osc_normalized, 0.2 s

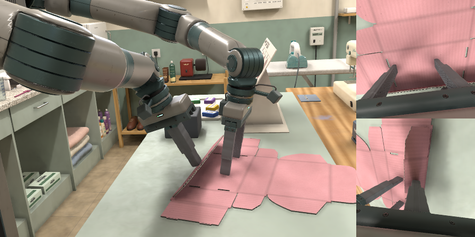R 577 40 42, 40 17 -90, -91 22 -36, 0. L 658 101 16, -16 2 -99, -14 -99 0, 100. Base. Camera 762 -779 406, -25 92 -29, 97 24 -7

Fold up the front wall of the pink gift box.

[-0.168, 0.020, 0.150, 0.011, 0.011, 0.044, 0.78, 0.000, 0.000, 0.000, 0.000, 0.000, 0.000, -0.56, 0.000, 0.000, 0.000]
